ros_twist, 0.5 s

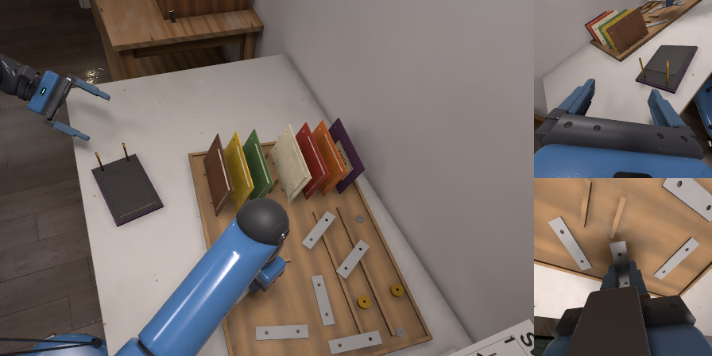R 423 -269 52, 0 -1 -100, -26 -97 1, 23. L 568 231 83, 26 -89 -37, -87 -5 -50, 94. Base. Camera 166 -346 758, 55 19 -81, 46 -88 11

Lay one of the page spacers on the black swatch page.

right_twist: {linear: {x: 0.059, y: 0.230, z: 0.030}, angular: {x: 0.02, y: 0.02, z: -0.14}}
right_gripper: {position: 0.000}
left_twist: {linear: {x: 0.000, y: 0.000, z: 0.000}, angular: {x: 0.00, y: 0.00, z: 0.00}}
left_gripper: {position: 0.094}
cmd_vel: {linear: {x: 0.000, y: 0.000}, angular: {z: 0.000}}
